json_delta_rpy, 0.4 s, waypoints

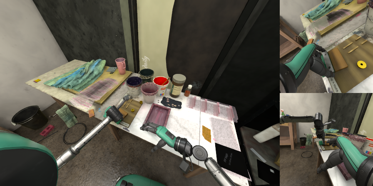R 329 61 93, -13 70 -70, 61 61 50, 96, tips 15 -12 123, 21 106 124, 4 106 125, -13 107 122, -28 104 102. L 445 304 38, 26 -8 -96, -31 -95 0, 60, tips 15 4 125, 15 -98 126, 6 -45 62, -10 -43 56, -22 -42 51. Base. Camera 140 25 595, 69 23 -69, 29 -96 -4

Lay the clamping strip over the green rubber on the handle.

{"right": {"position": {"x": -0.1, "y": 0.0, "z": 0.0}, "thumb": {"thumb_x": -0.1, "thumb_y": 0.1, "thumb_z": 0.0}, "ring": {"ring_x": 0.0, "ring_y": -0.1, "ring_z": 0.0}}, "left": {"position": {"x": -0.8, "y": 0.3, "z": -8.3}, "grip": 0.47, "thumb": {"thumb_x": 2.0, "thumb_y": -12.0, "thumb_z": 2.0}, "index": {"index_x": -0.1, "index_y": 11.4, "index_z": 1.8}, "middle": {"middle_x": 0.0, "middle_y": 0.7, "middle_z": 0.8}, "ring": {"ring_x": -0.1, "ring_y": 0.5, "ring_z": 0.5}, "little": {"little_x": 0.3, "little_y": 0.0, "little_z": 0.0}}, "base": {"forward": -0.1, "left": 0.2, "turn_left": 0.0}}
